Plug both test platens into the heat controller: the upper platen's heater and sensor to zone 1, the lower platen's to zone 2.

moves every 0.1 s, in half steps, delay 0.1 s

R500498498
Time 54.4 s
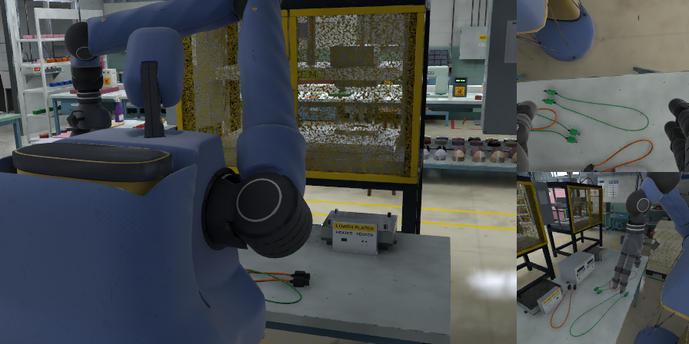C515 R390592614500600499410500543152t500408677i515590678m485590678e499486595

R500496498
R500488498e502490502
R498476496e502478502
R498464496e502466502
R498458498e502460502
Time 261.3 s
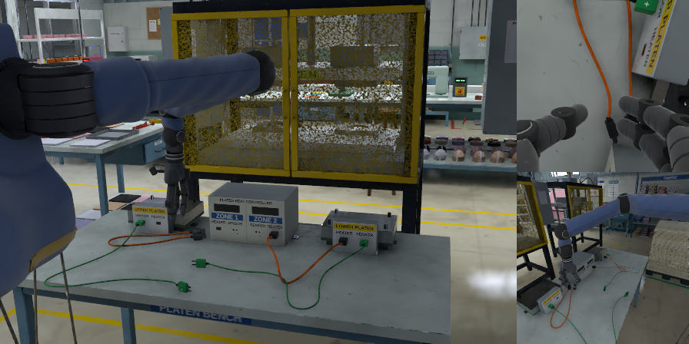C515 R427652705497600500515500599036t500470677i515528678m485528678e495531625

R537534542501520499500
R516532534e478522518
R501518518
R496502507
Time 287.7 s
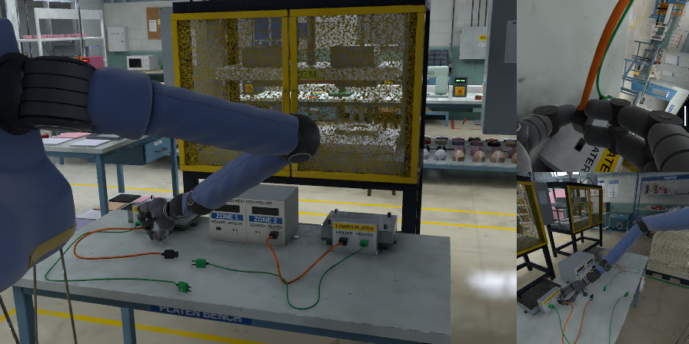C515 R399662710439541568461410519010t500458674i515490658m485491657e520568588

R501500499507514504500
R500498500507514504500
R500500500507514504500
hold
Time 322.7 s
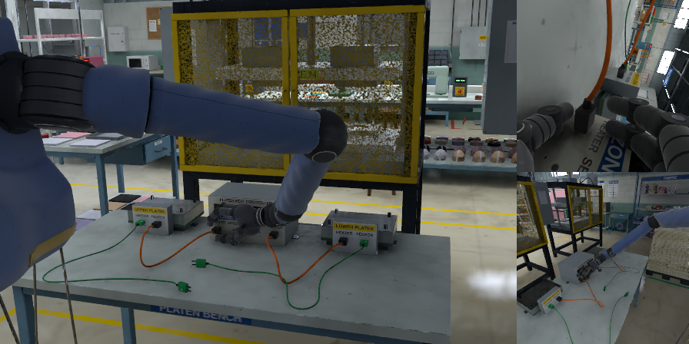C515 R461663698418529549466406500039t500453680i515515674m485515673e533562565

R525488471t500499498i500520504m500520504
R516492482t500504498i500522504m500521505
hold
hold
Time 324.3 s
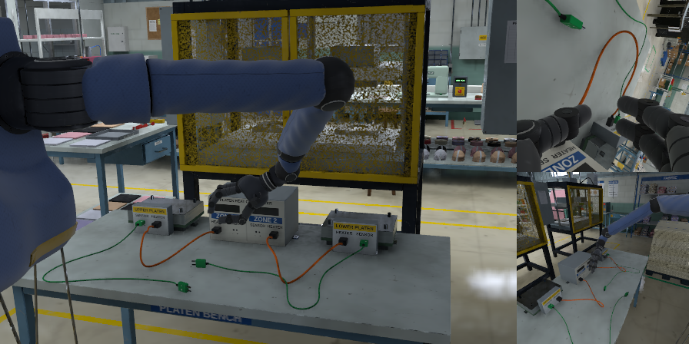C515 R465645676418557506443419487031t500473676i515527678m485527678e536533567

R485500478501448466500e444442610
R485502481504450466500e445452599
R486502480507450466500e447462586
R485500478509450466500e454470571
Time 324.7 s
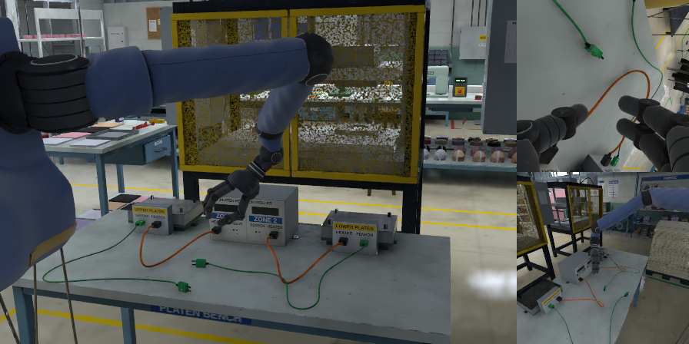C515 R463646671435574483434434463035t500470677i515528678m485528678e527520585

R484502477512450466500e462482555
R485502476515450469500e472488540
R485502476518450472500e478486532
R485500476521450475500e482480522
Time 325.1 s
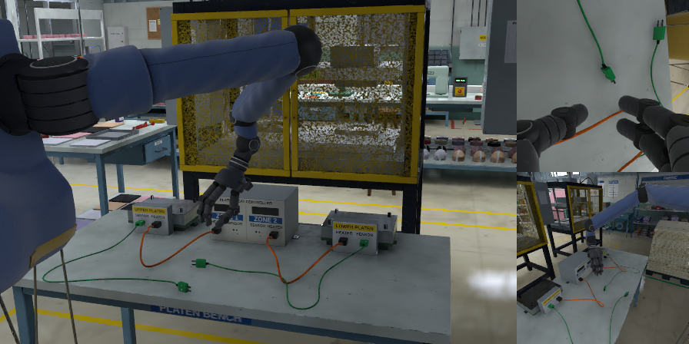C515 R462648667457586474438451439035t500470677i515528678m485528678e521515594

R482502475522450477500e494492508
R484504474525452480500e500496497
R487502474526452481500e505484490
R487506471527452485500
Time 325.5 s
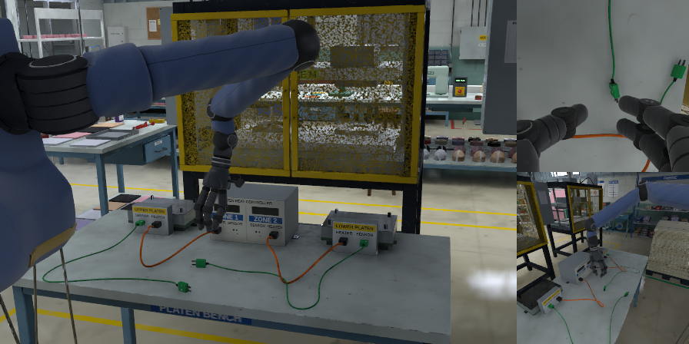C515 R460649662480596478458472414035t500470677i515528678m485528678e520512595

R484508468527454488500
R483522461527460491500e525516465
R482540451523466495500e535550456
R484548454514480498500e528558465
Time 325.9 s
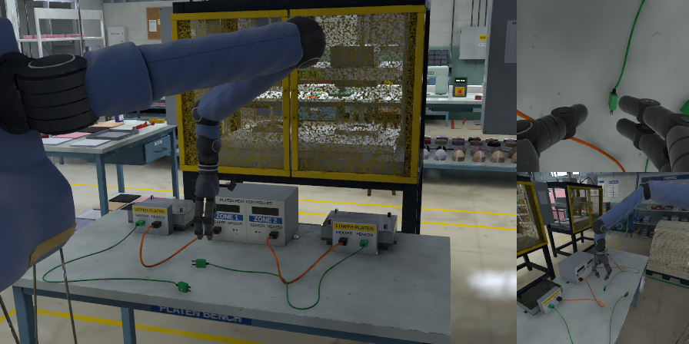C515 R457652656494600494488493401035t500470677i515528678m485528678e523511590

R488542464e516546479
R492524480
R495506491
hold
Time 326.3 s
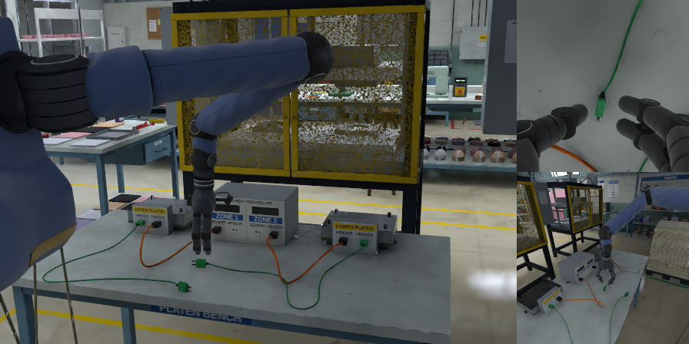C515 R455660649496600499497499400035t500470677i515528678m485528678e527519585

hold
hold
hold
hold
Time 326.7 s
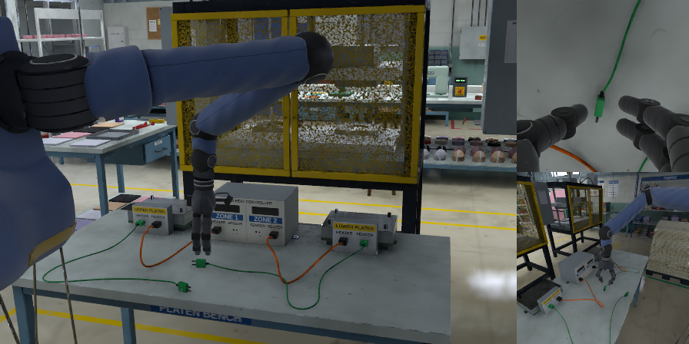C515 R455660649495600499496499400035t500470677i515528678m485528678e527519585

hold
R499498499
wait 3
R492516497
R485536495
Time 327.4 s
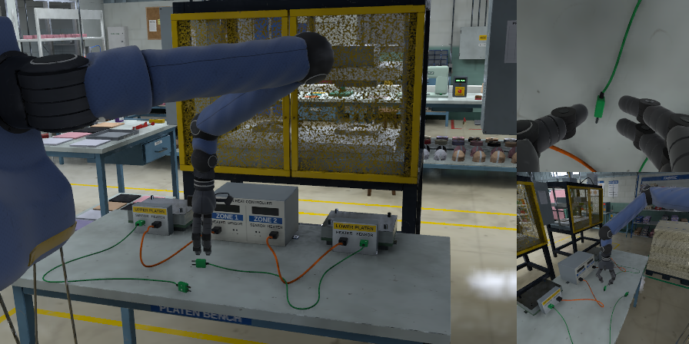C515 R455661649495600499496499400035t500470677i515528678m485528678e527519585

R486544494
R492536491
R495520483
R494502473e510516482
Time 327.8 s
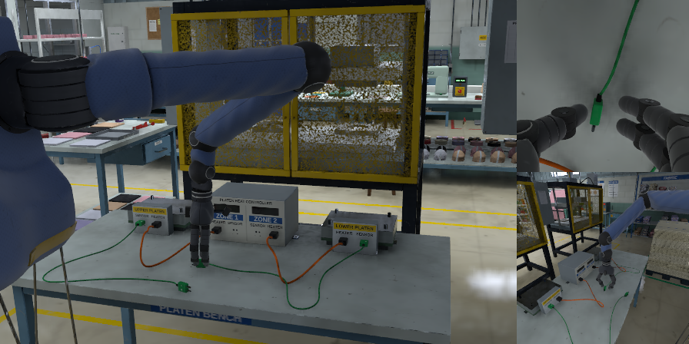C515 R453670648496600499496499400035t500470677i515528678m485528678e526525588

R492494469e516526471
R492494469e516526471
R492492471e512514478
R495486477e509502483
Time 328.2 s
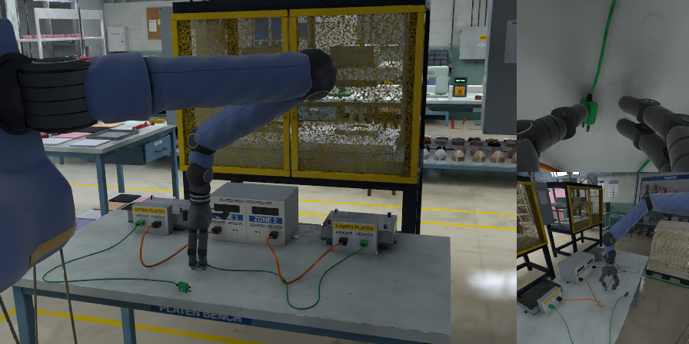C515 R452669641495600499496499400035t500470677i515528678m485528678e529529583

R497484491
R500480511
R503484527
R506492530
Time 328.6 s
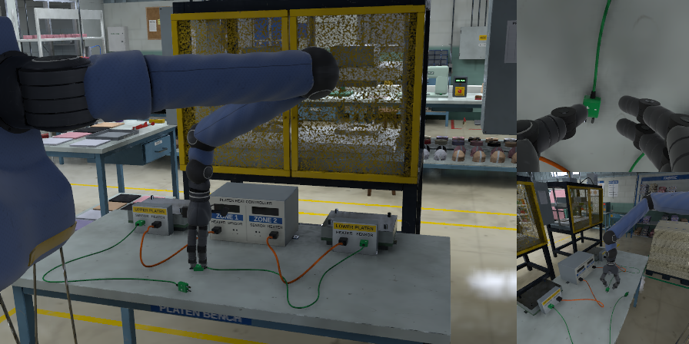C515 R453666641495600499496499400035t500470677i515528678m485528678e530528581

R505496520
R501496507
hold
hold
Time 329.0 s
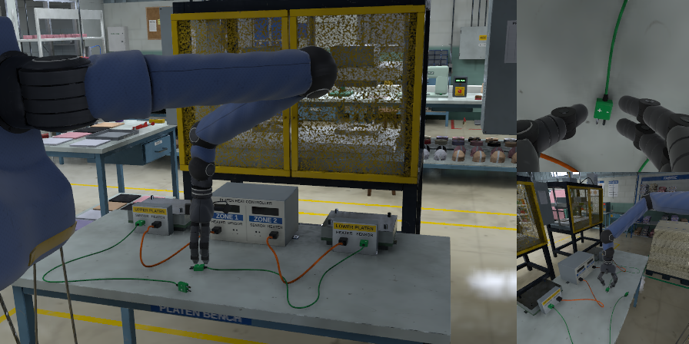C515 R454666645495600499496499400035t500470677i515528678m485528678e529527583

hold
hold
R497500500
R497506500
R499508499
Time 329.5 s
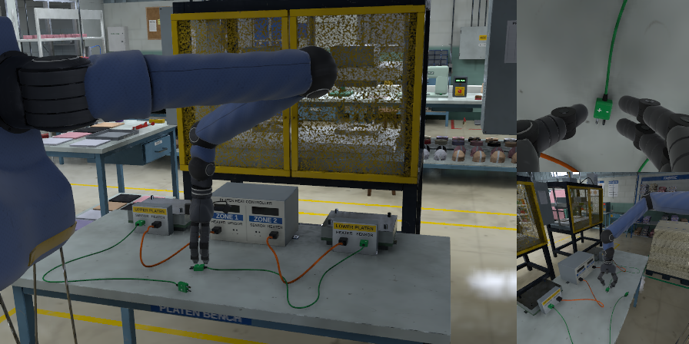C515 R454666645495600499496499400035t500470677i515528678m485528678e529528583

R497510497
R496510498501498499500
R497510500
R497508500
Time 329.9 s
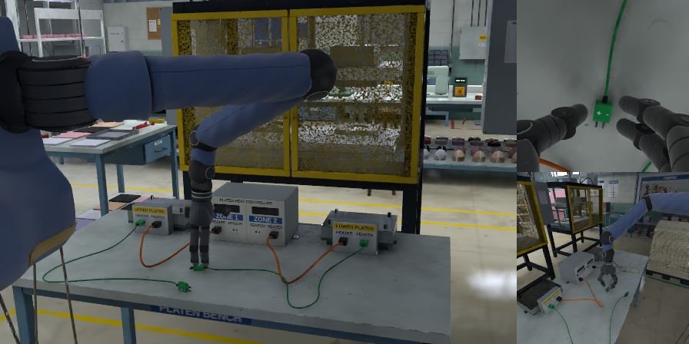C515 R454668645496600499497499400035t500470677i515528678m485528678e528529583

R497508500
R497508500
R497508500
R497508497
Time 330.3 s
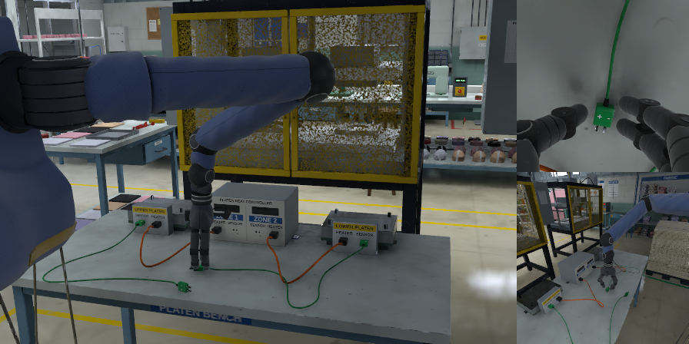C515 R454671645496600500497499400035t500470677i515528678m485528678e528531584

R497508497e501506499
R497508497e501500501
R497506500e499506501
R497506500e503508497
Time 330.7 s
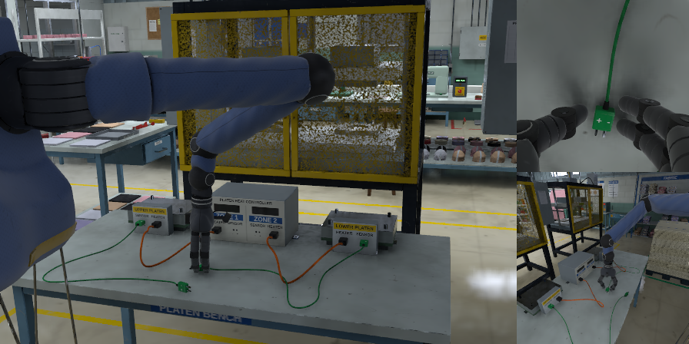C515 R454673645496600500497499400035t500470677i515528678m485528678e528531585

R499498499e503500497
R497496497e504498496
Re504504493
hold
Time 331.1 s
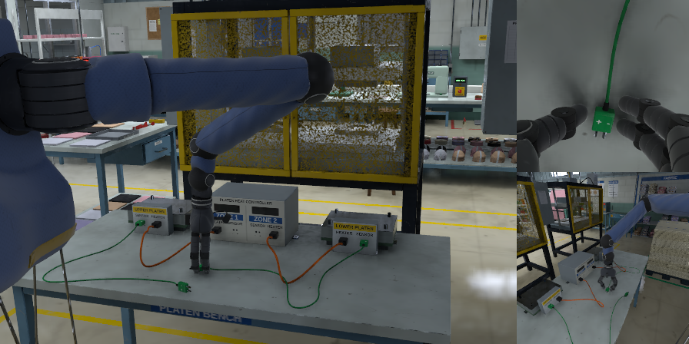C515 R454673645496600499497499400035t500470677i515528678m485528678e528531585

hold
hold
R497498500
R497500500
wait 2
Rt500516499m500486498
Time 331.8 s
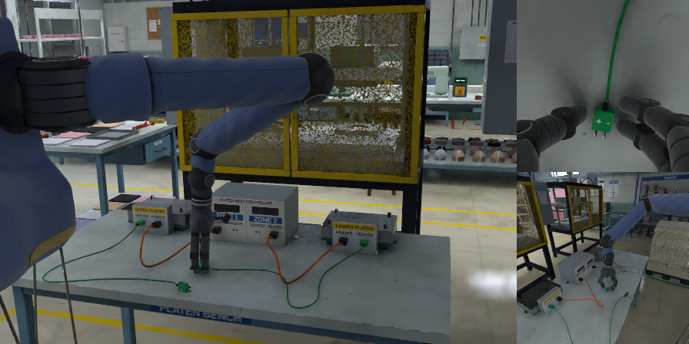C515 R454673645496600499497499400035t500470677i515528678m485528678e528531585

Rt500518498i500491502m500483496
Rt500518496i500491501m500484495
Rt500520494m500482493
Rt500521492i500495500
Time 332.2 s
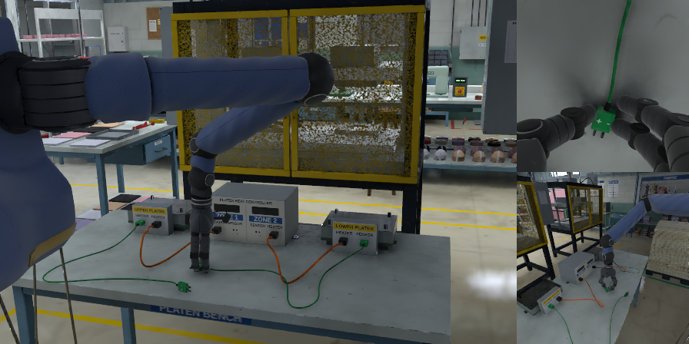C515 R454673645496600499497499400019t500481677i515525679m485521678e528531585

Rt500519493i500500501
Ri500502501m500479492
Ri500503502
Rt500516494i500504502m500477492
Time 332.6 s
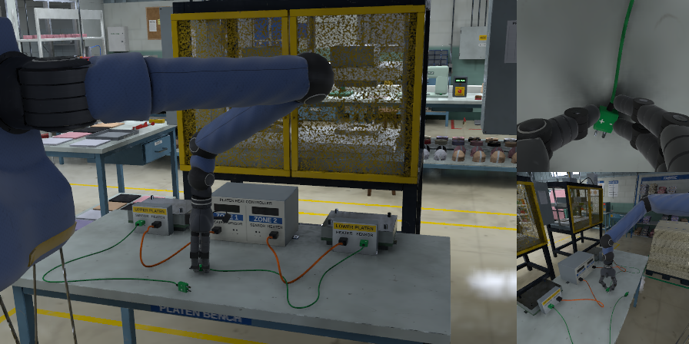C515 R454673645496600499497499400016t500485676i515522679m485524678e527531585

hold
hold
hold
R499482499
R500460500501502501500
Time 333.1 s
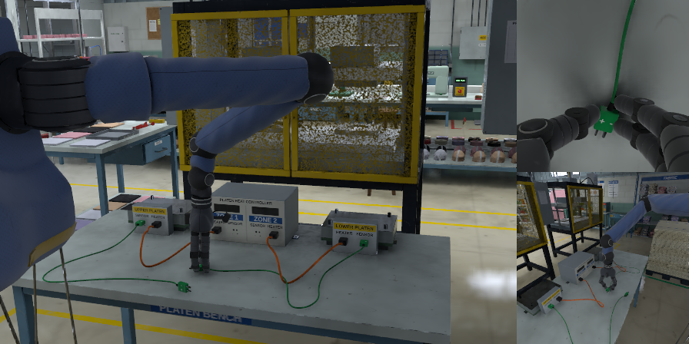C515 R454673645496600499497499400016t500485677i515523680m485524678e527531585

R508442509501512501500
R518438516500524503500
R529454522500536503500e511478476
R535474525500548503500
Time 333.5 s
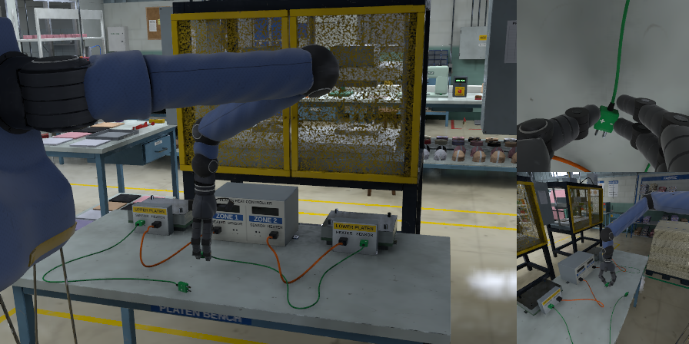C515 R457662648495600500486500401017t500486677i515526681m485524679e530527581

R536488527500554503500
R537492525500554503500
R540492525501554504500
R539492527503554503500
